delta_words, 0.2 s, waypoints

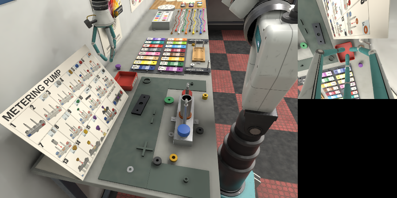R -205 371 710, -6 100 -4, -55 0 84, 18, tips 0 -16 199, 13 7 200, -13 8 199. Base. Camera 550, -5 66 75, 100 7 0

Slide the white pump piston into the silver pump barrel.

R left 64 away 15 ccw 9 tipleft 3 open 2t500499500i501500500m499501500 B500500500
